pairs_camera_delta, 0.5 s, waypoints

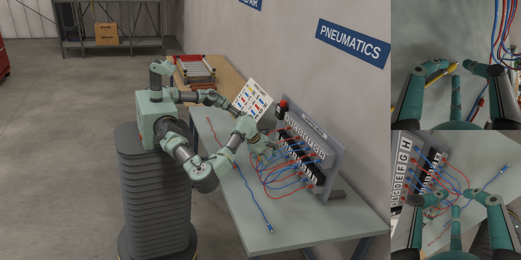R 330 124 1322, 56 60 58, -78 62 11, 32, tips 0 -24 146, 21 12 147, -20 12 147. L 399 154 1840, 30 92 -26, 30 -35 -89, 30, tips 0 23 146, 21 -12 147, -20 -11 146. Base. Camera 1112, 4 -85 -52

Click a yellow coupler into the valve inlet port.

R: position x=+0 y=+0 z=+0 rotation rx=+0.1 ry=+0.3 rz=-0.5 grip=-1 thumb thumb_x=+0 thumb_y=+0 thumb_z=+1 index index_x=+0 index_y=+0 index_z=+0 middle middle_x=+0 middle_y=+0 middle_z=+0 | L: position x=+1 y=+15 z=+6 rotation rx=+0.0 ry=-0.2 rz=-0.1 grip=-18 thumb thumb_x=+0 thumb_y=-6 thumb_z=-1 index index_x=-7 index_y=+4 index_z=-3 middle middle_x=+7 middle_y=+5 middle_z=-3 | base forward=+0 left=+0 turn_left=+0.0
